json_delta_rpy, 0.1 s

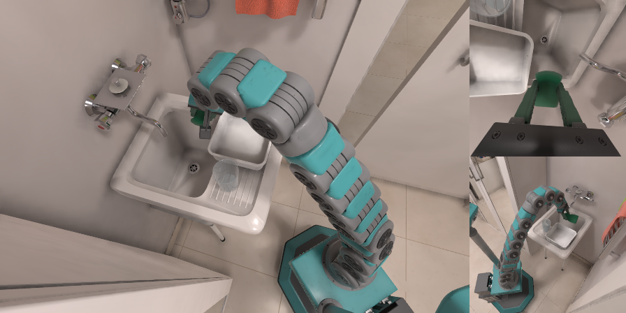R 585 260 933, 44 10 -89, 52 78 34, 37. Camera 177 336 1466, 42 -16 -89, -47 -88 -6

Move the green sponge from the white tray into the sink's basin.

{"arm": {"position": {"x": 10.6, "y": 11.7, "z": -18.0}, "rotation": {"roll": 1.8, "pitch": 2.3, "yaw": -0.4}, "grip": 0.44}}
